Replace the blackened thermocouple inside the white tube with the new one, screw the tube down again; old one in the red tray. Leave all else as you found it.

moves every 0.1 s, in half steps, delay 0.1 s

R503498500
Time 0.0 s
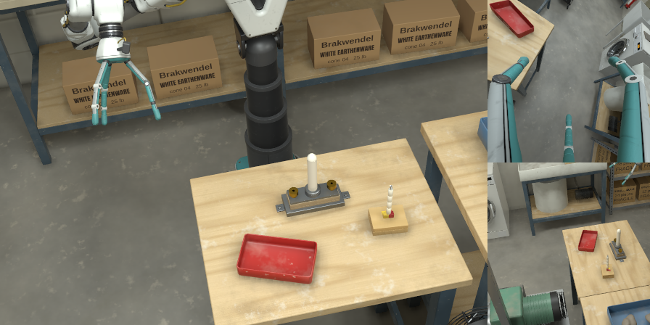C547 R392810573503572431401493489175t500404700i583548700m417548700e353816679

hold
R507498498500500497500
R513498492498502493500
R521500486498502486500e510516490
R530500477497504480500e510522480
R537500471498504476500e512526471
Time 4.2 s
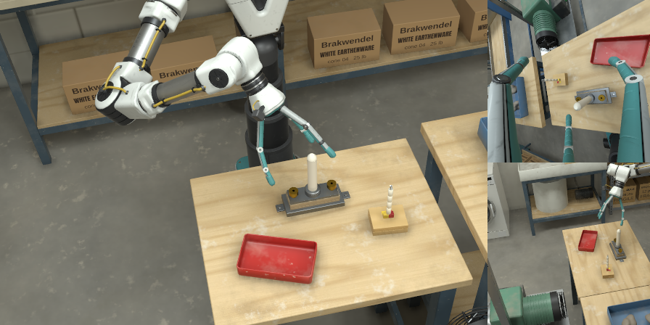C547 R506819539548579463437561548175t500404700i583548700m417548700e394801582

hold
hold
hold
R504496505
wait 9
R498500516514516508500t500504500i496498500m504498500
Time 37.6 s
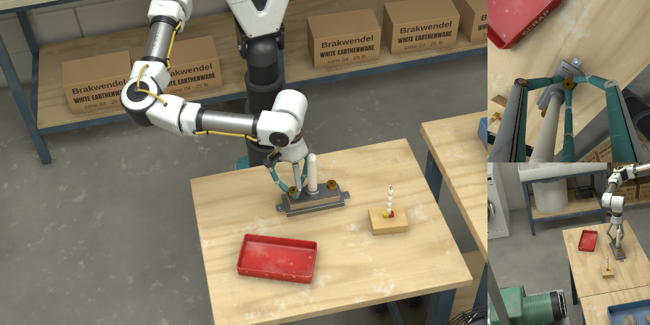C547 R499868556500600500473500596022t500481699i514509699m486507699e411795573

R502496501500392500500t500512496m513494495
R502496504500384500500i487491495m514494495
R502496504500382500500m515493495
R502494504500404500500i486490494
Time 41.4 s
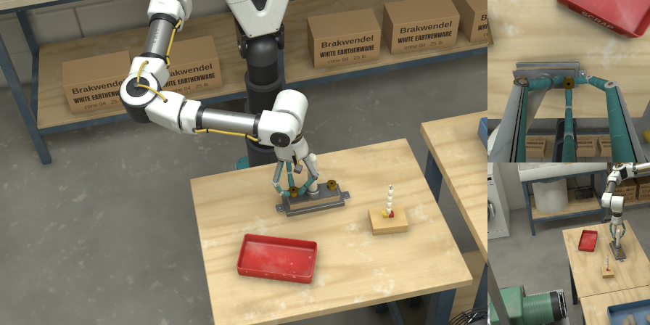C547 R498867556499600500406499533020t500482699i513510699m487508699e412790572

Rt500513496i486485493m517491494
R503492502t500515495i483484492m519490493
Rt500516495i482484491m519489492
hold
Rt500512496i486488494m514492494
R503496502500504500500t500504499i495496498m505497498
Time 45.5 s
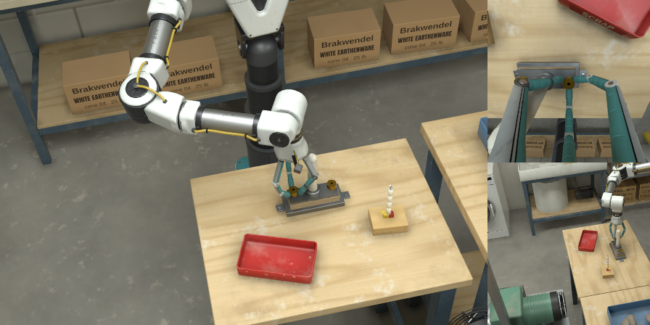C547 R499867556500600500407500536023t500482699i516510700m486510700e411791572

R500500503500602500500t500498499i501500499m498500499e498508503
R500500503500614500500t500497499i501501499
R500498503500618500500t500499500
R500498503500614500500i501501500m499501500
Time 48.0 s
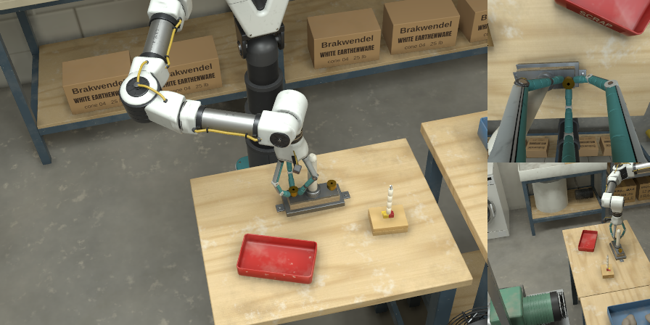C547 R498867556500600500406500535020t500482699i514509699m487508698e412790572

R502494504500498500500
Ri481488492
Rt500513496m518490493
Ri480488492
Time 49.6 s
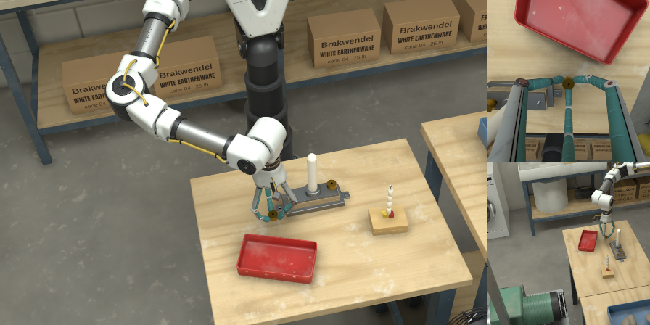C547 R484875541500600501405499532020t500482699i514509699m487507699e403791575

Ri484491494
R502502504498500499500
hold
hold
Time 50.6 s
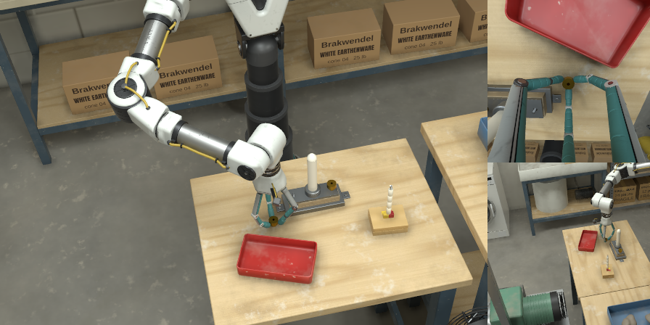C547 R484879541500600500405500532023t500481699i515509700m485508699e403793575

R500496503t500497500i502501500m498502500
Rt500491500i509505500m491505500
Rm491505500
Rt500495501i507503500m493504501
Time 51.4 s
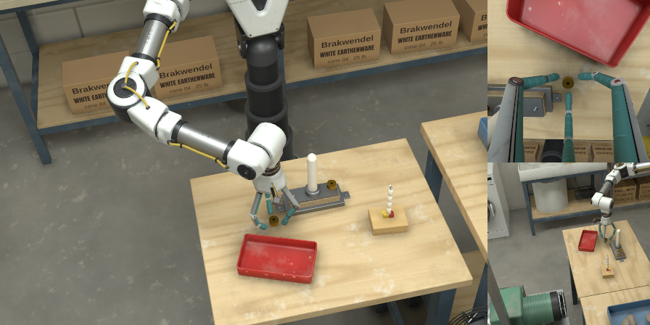C547 R484878541500600500405500532046t500471700i525515699m475515700e403793575

R500384503
R500372503
R500368503
R508368506
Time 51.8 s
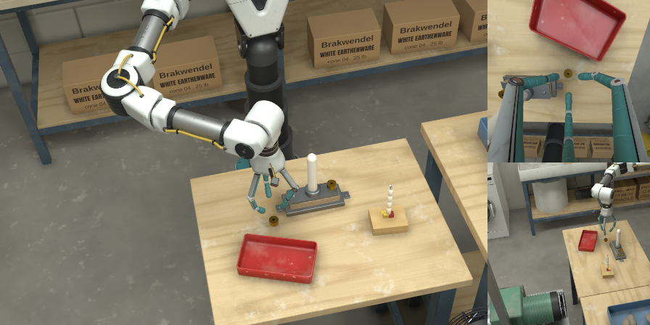C547 R484858541501600500405501532046t500471700i525515699m475515700e401785574

R519372512
R539380522
R563396533
R586420542
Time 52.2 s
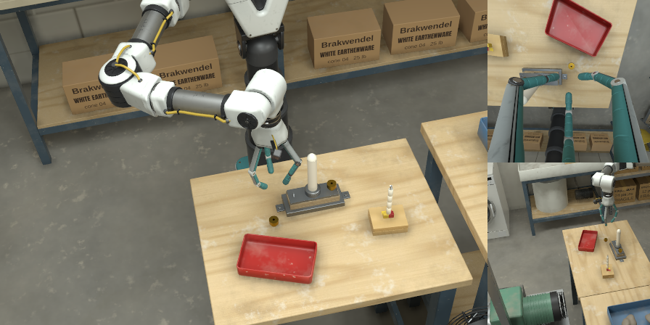C547 R488837543501600500405501532046t500471700i525515699m475515700e403776572

R603446550
R613470556e591484479
R617486558e596488482
R615502560
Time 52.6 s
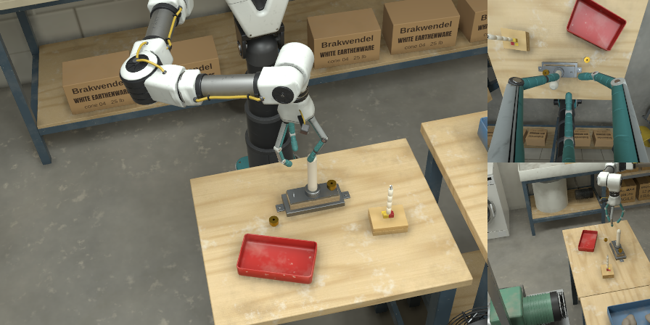C547 R505828551500600500405500531046t500471700i525515699m475515700e417771568

R611518556
R588548546
R554582528
R525610514
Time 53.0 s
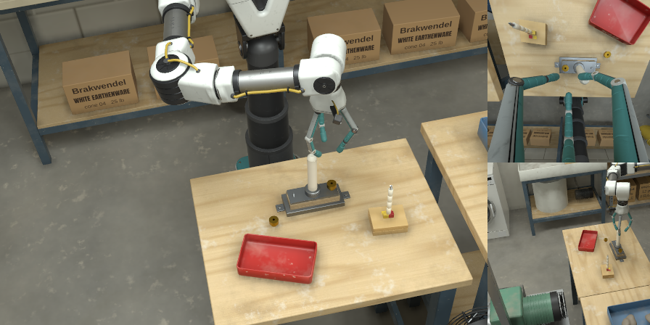C547 R523833560500600500405500532046t500471700i525515699m475515700e434772566

R506624505
R500624503
R500618503
R500602503
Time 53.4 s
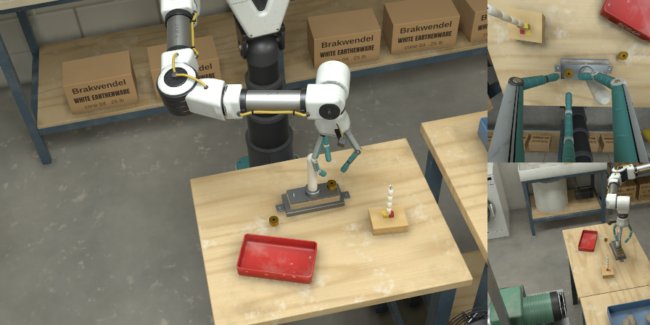C547 R524854561500600500405500532046t500471700i525515699m475515700e436782567

R500580503
R502554504
hold
hold
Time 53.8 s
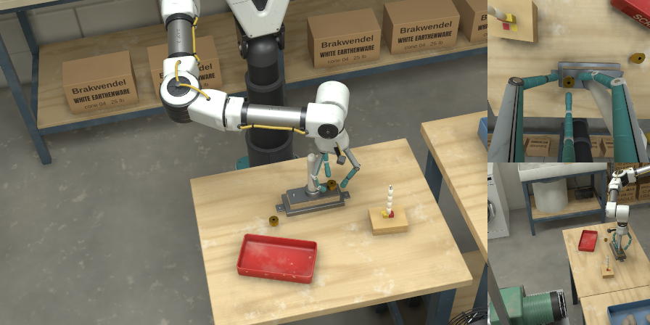C547 R524868561500600500405500532046t500471700i525515699m475515700e436790569

hold
R500498503
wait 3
R502498501500496500500t500506500i495497500m506497500
R502498501500492500500t500512500i490494500m510494500
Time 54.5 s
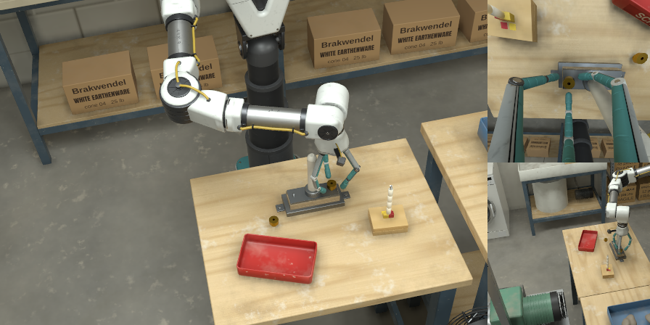C547 R524868561500600500405500531043t500472700i524514699m476514700e436790569

R502498501500490500500t500513500i490494500m511494500
R500498503500486500500t500502499i498499499m503498499
R500498503500460500500t500507498i491495497m509495497
R500498503500430500500t500515495i482489493m518490493
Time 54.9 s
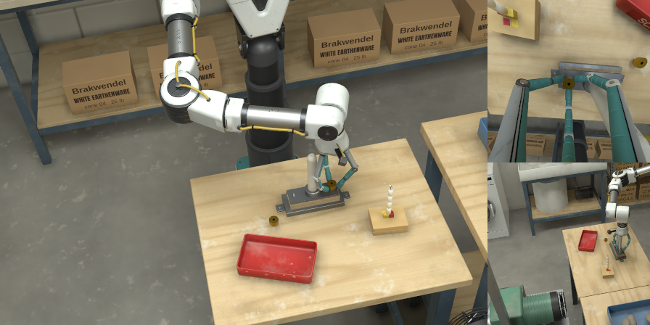C547 R524868561500600500402500521023t500482699i516510699m485508699e436790569

R503498502500404500500t500521492i474485489m525486489
R502498504500392500500i476485490
R502498504500388500500t500513496i484489494m517491494
R502496504500394500500t500512497i485488494
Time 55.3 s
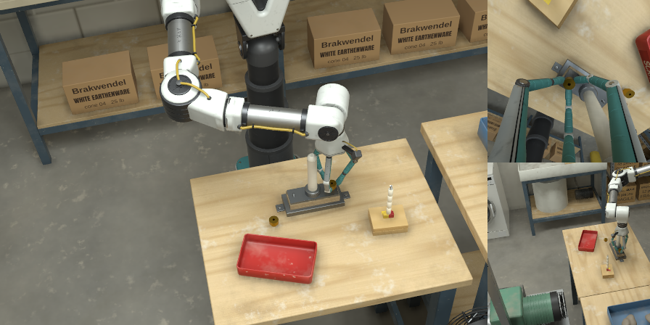C547 R524869561500600500405500469019t500484698i514510698m487508699e436788569

R502496504500426500500
R502498504500460500500t500512496m517491493
hold
hold
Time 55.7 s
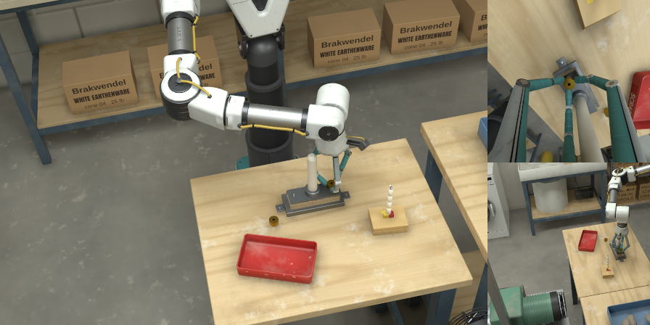C547 R524868561500600500425500434020t500484699i515510699m486508699e436787568

Rt500514495i482486492m520489492
Rt500516495i479484491m522488491
R502496504498504499500t500508498i489492496m511494496
R502494504498508499500t500499500i500501500m499500500
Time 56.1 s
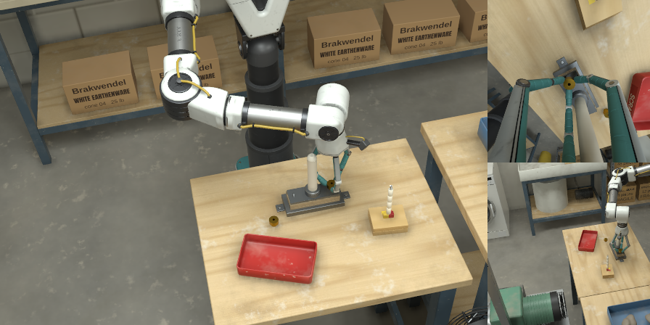C547 R524869561500600500425500433020t500485698i515510699m487508699e436787568

R500494503500528500500i501501500m499500500
R502494501500560500500t500498500i501500500m499500500
R502496501500590500500t500498500i501500500m499500500
R502498501500606500500t500497500i501501500m498501500
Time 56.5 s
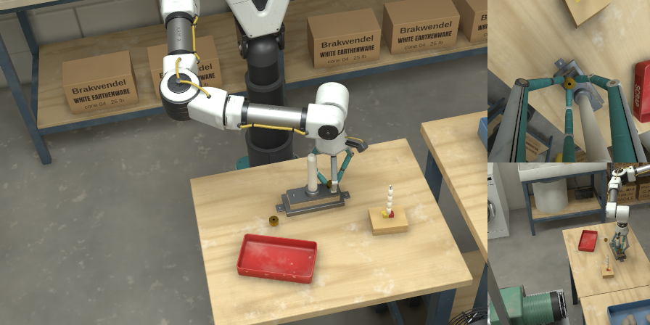C547 R524868561500600500412500452025t500482699i517511699m485510699e436787568

R500498503500614500500t500491500i507504500m491505500
R500498503500618500500t500491500i508504500m491505500
R500498503499598502500t500493501i506502500
R502498501499560502500m497501500
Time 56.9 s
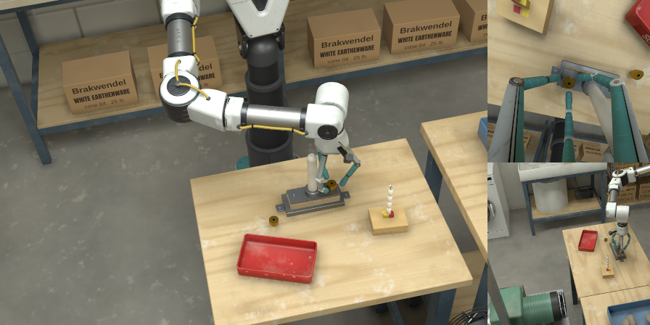C547 R524868561501600500401501517042t500473699i524515699m476514699e436789569

hold
R502498501500506500500t500499500
hold
R500498503
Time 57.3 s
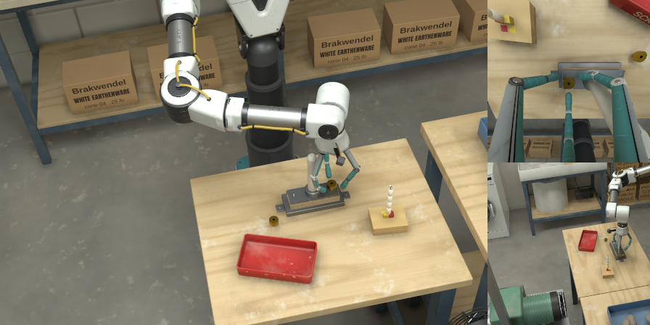C547 R524868561500600500406500534046t500471700i525515699m475514699e436790569

hold
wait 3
R505498484
R507498468
R501498466
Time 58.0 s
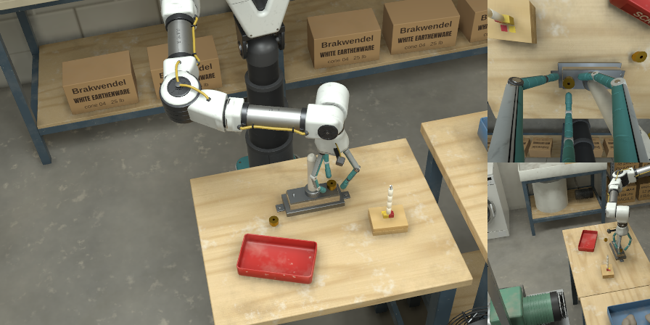C547 R524868559500600500406500534046t500470700i525515699m475514699e436790569

R493498477
R490498483m503499500
R492498481m507498499
R497498478m509498499
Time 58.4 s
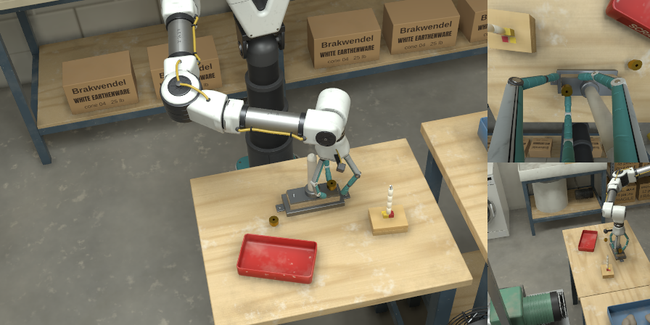C547 R524868555500600500406500534051t500470700i525515699m468517700e436789569

R502498474m512496498
R515498471m514493498
R528498473m514489497
R540498490m512487497
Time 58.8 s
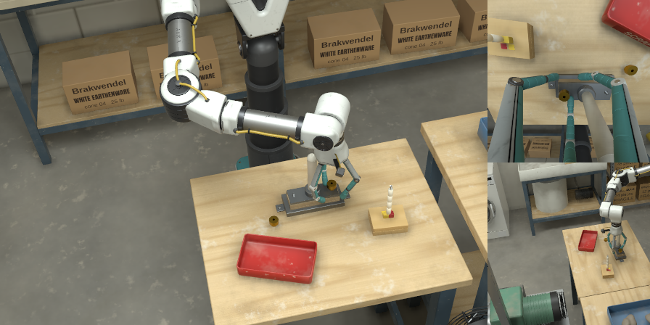C547 R523868551500600501406500534051t500470700i525515699m471524700e437789569

R544498508m507488498
R535496529m500491499
R515498536m494500501
R494498538m492503502
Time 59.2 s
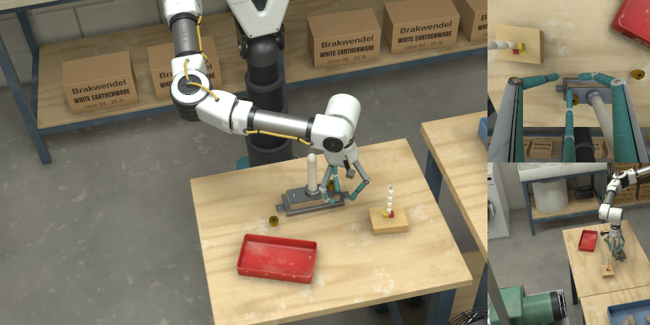C547 R530868551500600500406500534040t500470700i525515699m483511698e443789569

R478498529m493504502
R471498518
R471498508m498504500
R474498501m500507501
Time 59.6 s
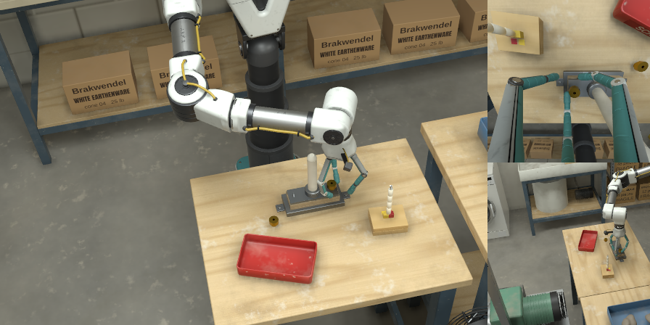C547 R528868556500600500406501534045t500470700i525515699m474509699e439789569

R478498493m502507500
R482500487m505507500
R489500482m509506499
R495498476m511503499
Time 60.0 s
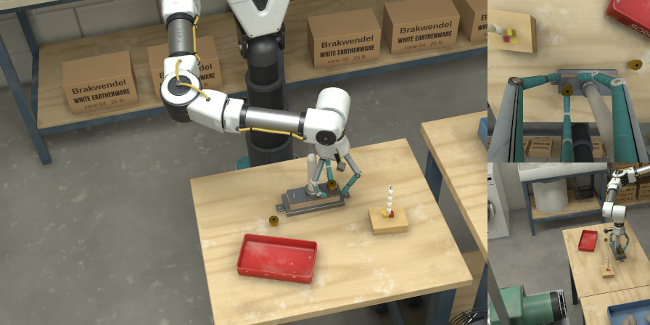C547 R524868556500600500406500534051t500470700i525515699m467515700e436789569

R505498474m510498499
R517496475m507495499
R529498479m505495499
R538498493m503495499
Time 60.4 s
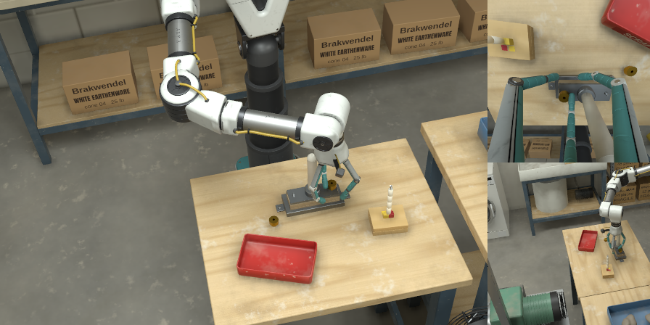C547 R523868551500600500406500534047t500470700i525515699m478522700e437789569

R543498510m501495499
R534498528m497493500
R520496540m492495501
R497498540m489497502
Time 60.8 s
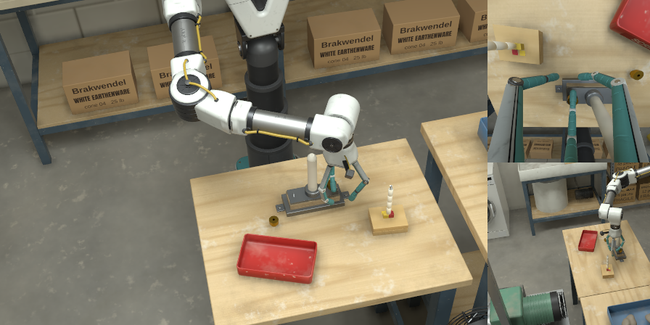C547 R529868550500600500406500534041t500470700i525515699m487517697e442788569

R481498536m485498503
R471498521m488500502
R471500508m492502502
R477498500m497503501
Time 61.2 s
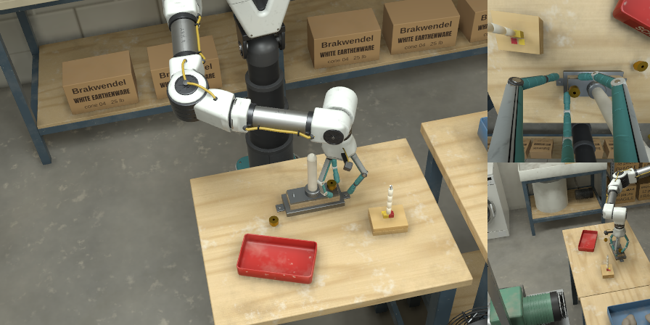C547 R527867556500600500406500534047t500470700i525515699m470510700e438789569

R482498494m500503500
R486498489m503502499
R490498483m506502499
R497498478m509501499
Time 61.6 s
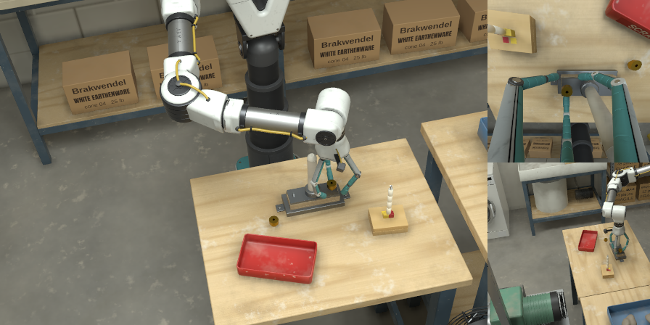C547 R524868555500600500406500534052t500470700i525515699m464514701e436789569

R502498474m513500499
R515498471m517498498
R526498472m519493497
R540498487m517487497
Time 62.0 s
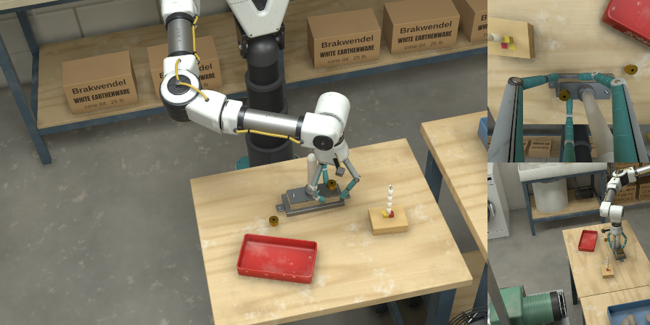C547 R523868552500600501406500534055t500470700i525515699m466525701e436789569

R545496507m511489497
R538496529m503486499
R520496540m498493500
R497498538m492500502
